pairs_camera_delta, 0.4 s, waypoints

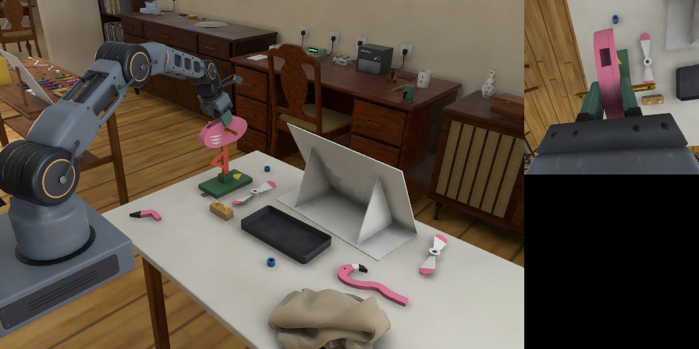R -126 -182 1444, 29 66 70, 71 35 -61, 29. Base. Camera 1556, 1 -88 -47

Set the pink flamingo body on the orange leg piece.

position x=+0 y=+0 z=+0 rotation rx=+0.1 ry=+0.0 rz=+0.0 grip=+16 | base forward=+0 left=+0 turn_left=+0.0
